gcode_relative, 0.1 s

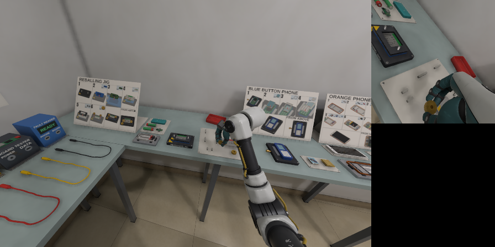R 560 -369 63, 0 0 -100, 100 -4 0, 18, tips 16 30 124, 24 63 126, 6 63 126, -10 41 57, -22 41 51. Base. Camera 169 -34 461, 80 -29 -53, -31 -95 5

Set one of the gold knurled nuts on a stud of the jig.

G91 G1 X11.3 Y15.6 Z2.3 A0.0 B-0.1 C-3.2 S3.3
M100 (ring) 0.1 1.4 -1.5
